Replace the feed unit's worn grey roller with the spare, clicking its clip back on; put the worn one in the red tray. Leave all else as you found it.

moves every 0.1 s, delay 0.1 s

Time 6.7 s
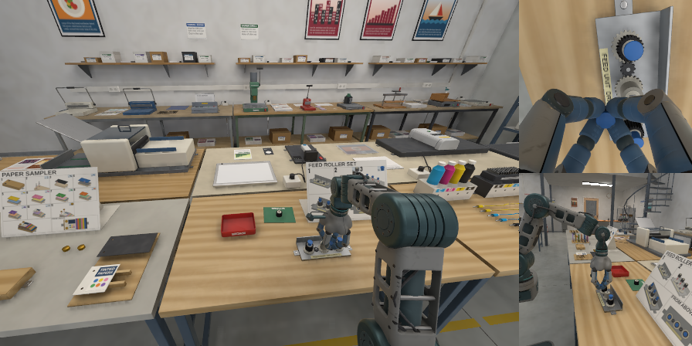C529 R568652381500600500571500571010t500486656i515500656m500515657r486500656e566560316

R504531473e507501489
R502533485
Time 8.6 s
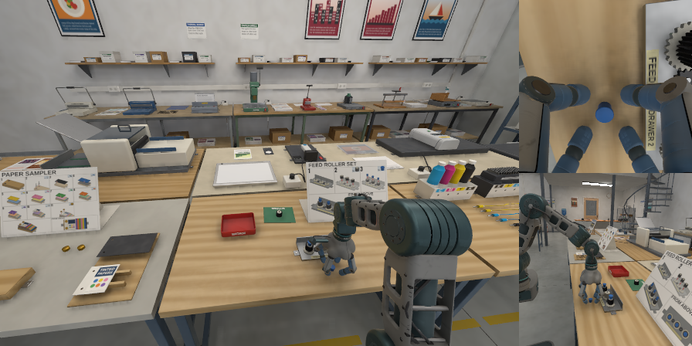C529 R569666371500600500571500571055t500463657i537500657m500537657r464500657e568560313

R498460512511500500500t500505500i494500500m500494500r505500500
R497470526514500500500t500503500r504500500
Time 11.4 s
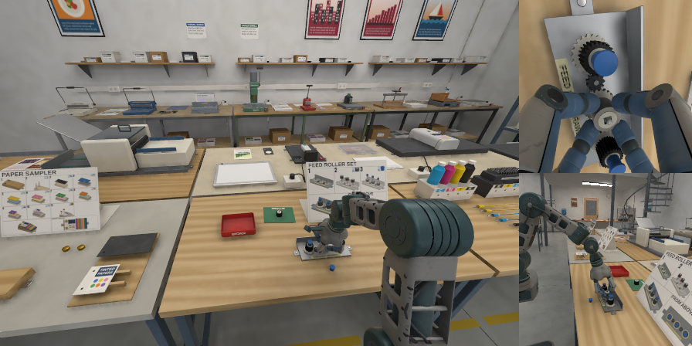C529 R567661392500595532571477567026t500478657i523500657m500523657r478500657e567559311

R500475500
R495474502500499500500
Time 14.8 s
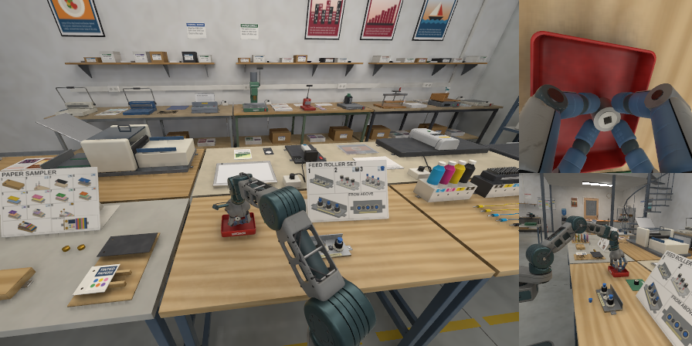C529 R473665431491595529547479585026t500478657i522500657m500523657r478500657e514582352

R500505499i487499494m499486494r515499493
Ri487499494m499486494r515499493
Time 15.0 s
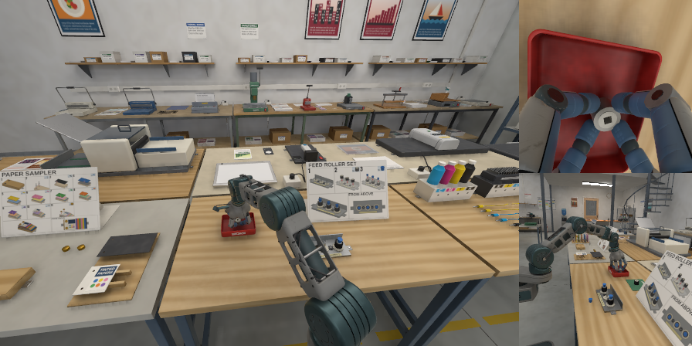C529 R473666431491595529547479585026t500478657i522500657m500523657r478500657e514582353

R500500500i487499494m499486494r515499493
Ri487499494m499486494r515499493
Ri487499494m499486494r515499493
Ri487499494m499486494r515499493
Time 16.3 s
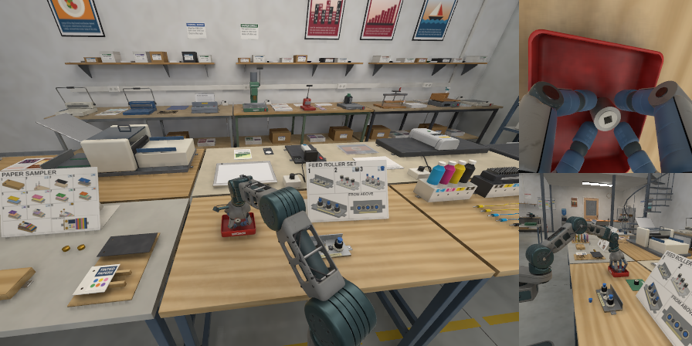C529 R473667431491595529547479585035t500473657i527500657m500528657r473500657e514583353

R500480500r499500500
R507470502m500501500
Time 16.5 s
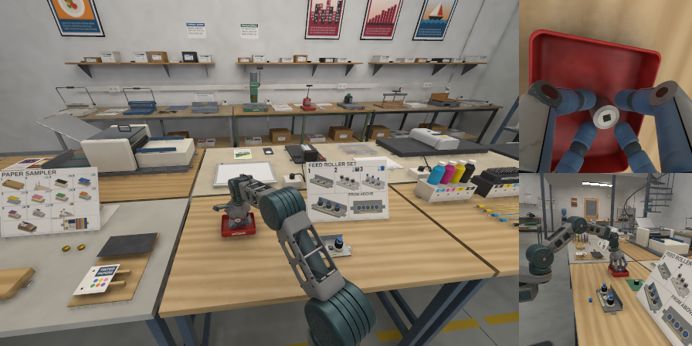C529 R473666431491595529547479585036t500472657i527500657m500528657r472500657e514582352

R520468506
R534476510500501500500e522494498
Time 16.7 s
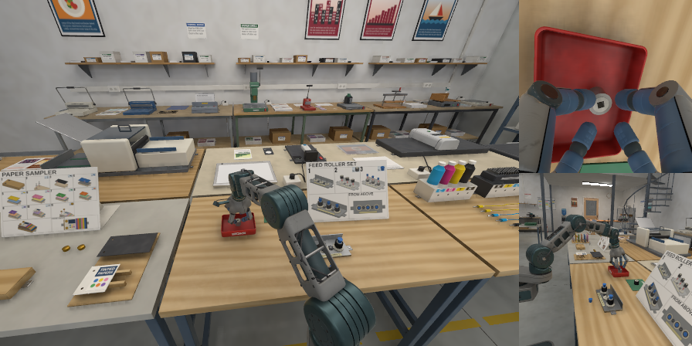C529 R475658432491595529547478586037t500472657i528500657m500528657r472500657e515580352

R543488512501501500500i501500500
R548498513
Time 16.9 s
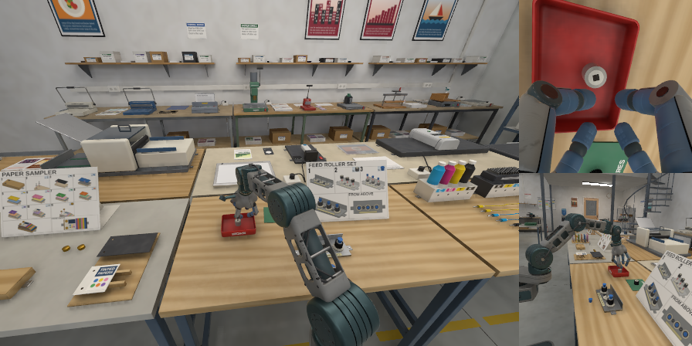C529 R483653434491595530548478585037t500472657i528500657m500528657r472500657e519578351

R550502514501500501500
R550502514501500501500
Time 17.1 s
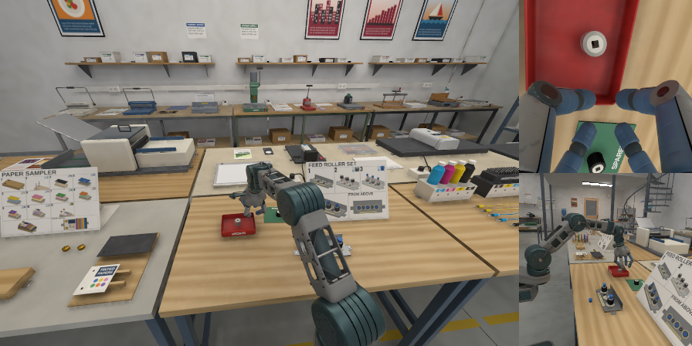C529 R493653437491595530548477585038t500472657i529500657m500528657r472500657e525578351

R551501514502501501500
R549503514
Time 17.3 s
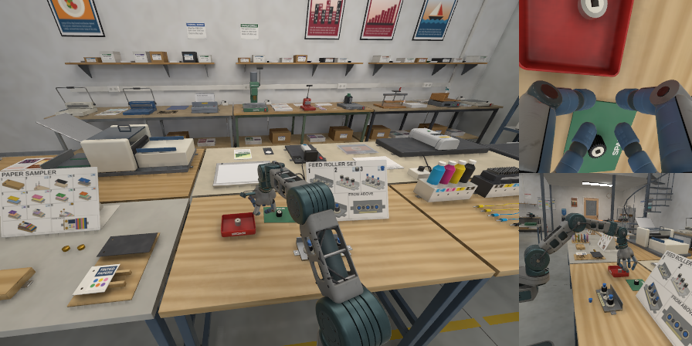C529 R504653440490594531548477584038t500472657i529500657m500528657r472500657e531577352

R549506514501501500500
R542509512e523509505
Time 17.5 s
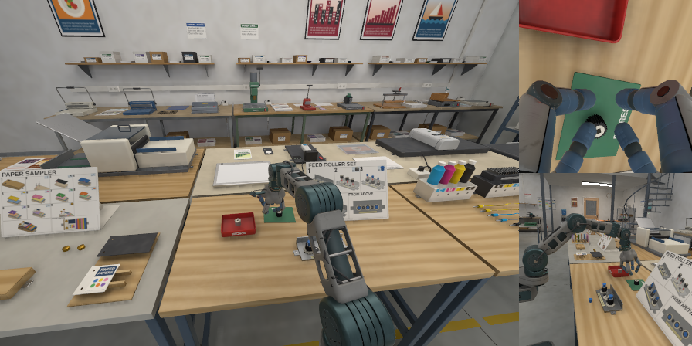C529 R514654443490594532549476584038t500472657i529500657m500528657r472500657e537578353

R531512508501500500500
R517512504
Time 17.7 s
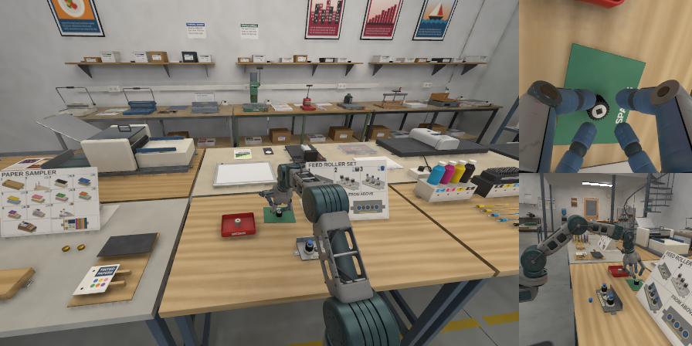C529 R523657445490594533549476584038t500472657i529500657m500529657r472500657e542580354

R507507502
hold
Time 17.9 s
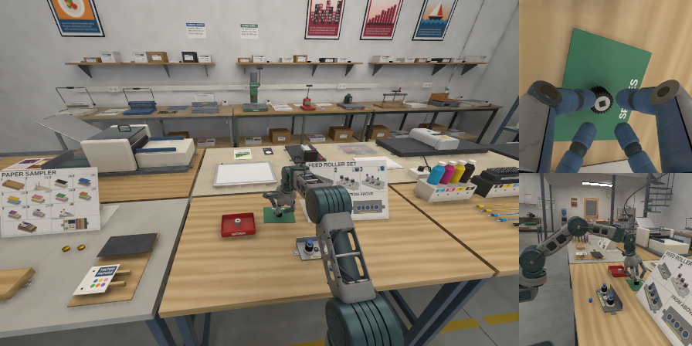C529 R526659446490594533549476584038t500472657i529500657m500528657r472500657e544581355

R500499500
hold
hold
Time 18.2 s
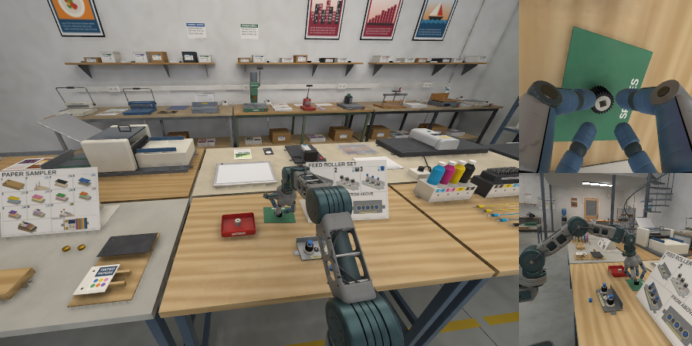C529 R526659446490594533549475584038t500472657i529500657m500528657r472500657e544581355

R498508502t500497500i502500500m500503500r497500500
R497516503
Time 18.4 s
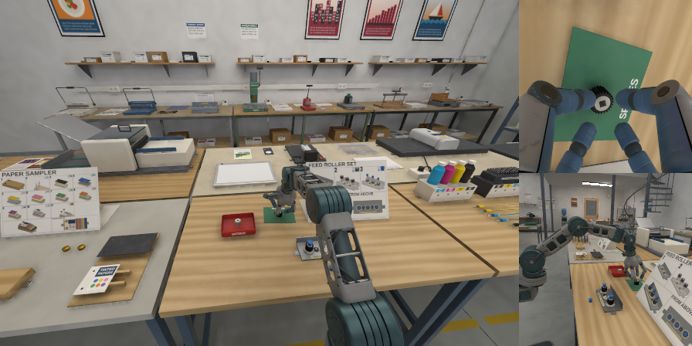C529 R526659446490594533549475584038t500472657i529500657m500529657r472500657e544581355

R497519503
R499516501
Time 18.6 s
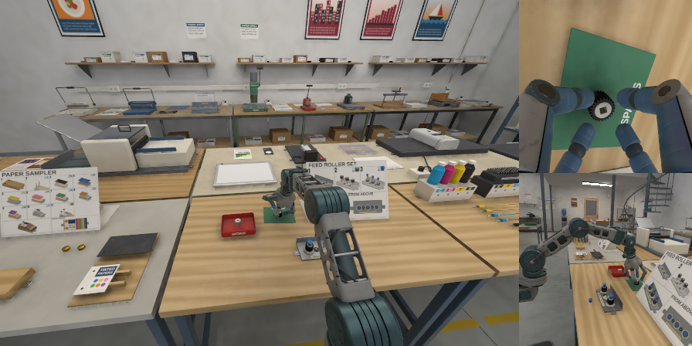C529 R525662446490594533549475584041t500470657i530500657m500530657r470500657e544583356

R500508500
hold
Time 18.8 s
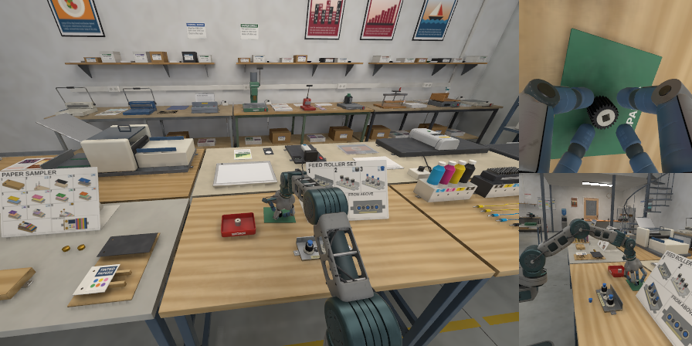C529 R525666447490594533549476584043t500469657i531500657m500531657r469500657e543584357

R500501500
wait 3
Rt500504500i496500500m500496500r504500500
hold
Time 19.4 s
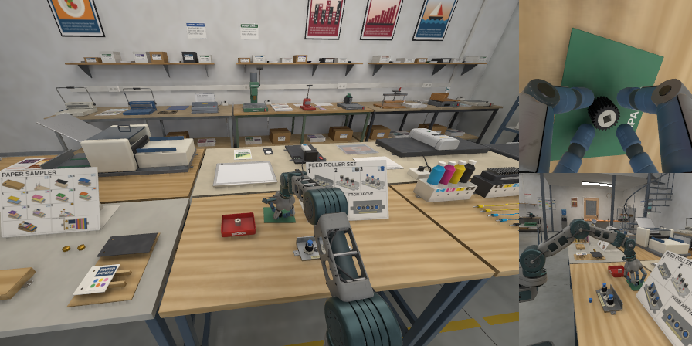C529 R525666447490594533549475584043t500469657i531500657m500531657r469500657e543584357

Rt500504500r504500500
Rt500504500i496500500m500496500r504500500
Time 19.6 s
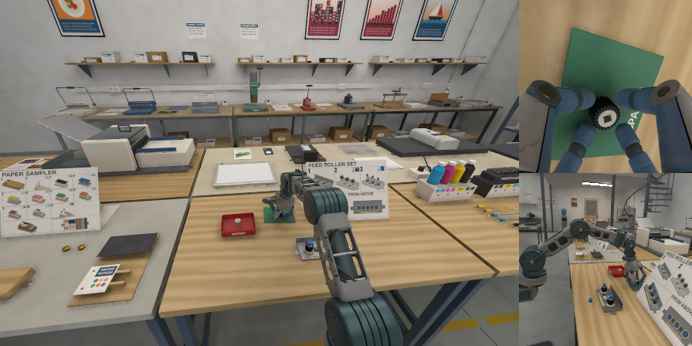C529 R525667447490594533549475584038t500472657i528500657m500529657r471500657e543584357

Rt500504500m500496500r504500500
Rt500504500i496500500m500496500r504500500
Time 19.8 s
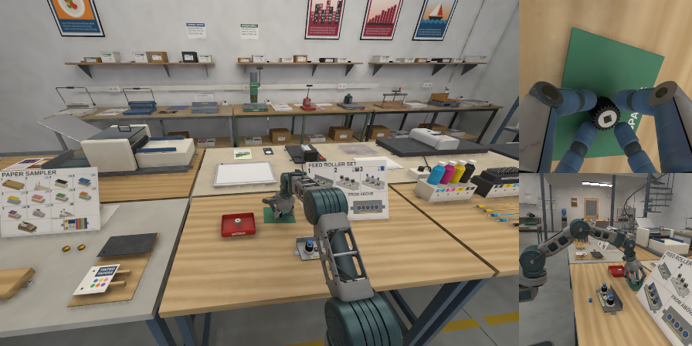C529 R525667447490594533549475584035t500473657i527500657m500528657r473500657e543584357

Rt500499500i496500500m500496500r505500500
Rt500502499i498500499m500498499r503500499
Rt500506497i492500496m500492496r508500496
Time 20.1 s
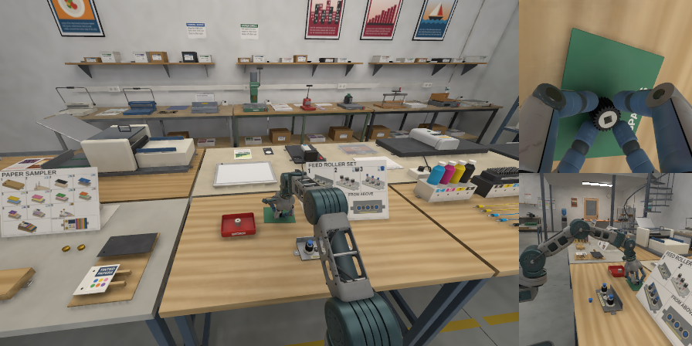C529 R525667447490594533549475584031t500475658i525500657m500525658r475500658e543584357

Rt500510496i487500494m500487494r514500493
R500491499t500510496i486500494m500486494r515500493
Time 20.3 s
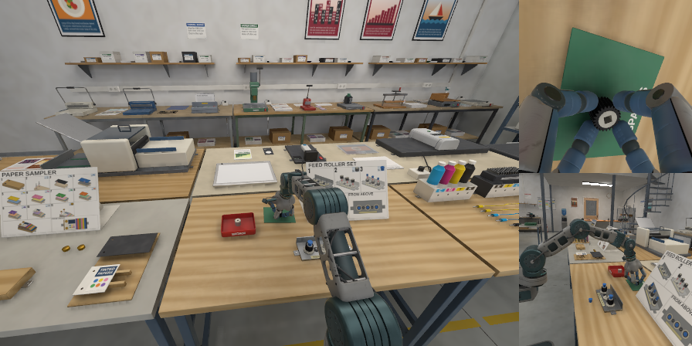C529 R525667447490594533549475584030t500476657i524500657m500524657r476500658e543584357

R501476499500501500500
R505462493500503500500
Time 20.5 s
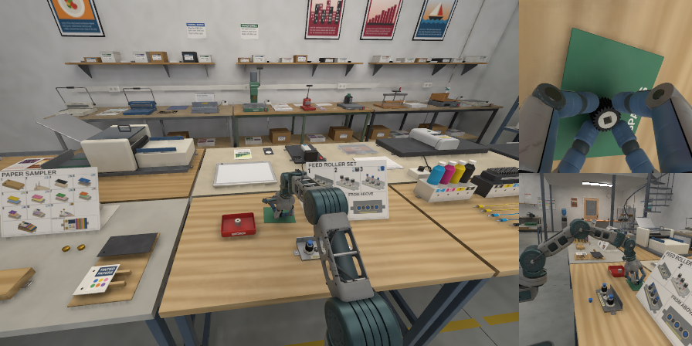C529 R525667447490594533549476584028t500477657i524500656m500524657r477500657e543584357

R511455485500505500500
R520460475499506500500
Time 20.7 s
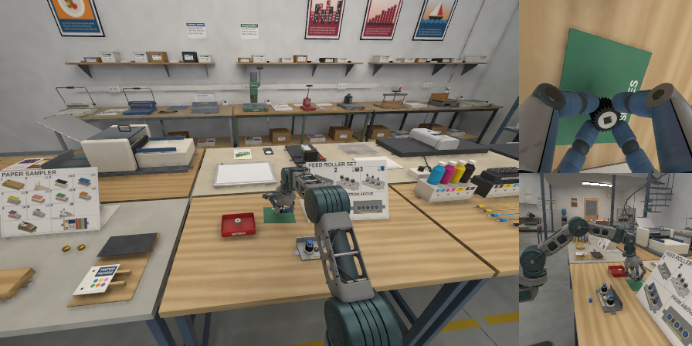C529 R525660446491594534550475583027t500477657i523500656m500523657r477500657e544580354

R527473465498506500500
R532487458498507500500
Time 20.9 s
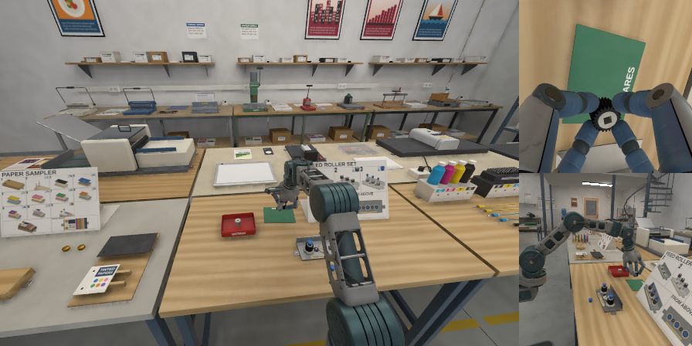C529 R528651442492594534553475581027t500477657i523500656m500523657r477500657e546574349

R534494455498507500500e523479460
R535498454498508500500e523483461
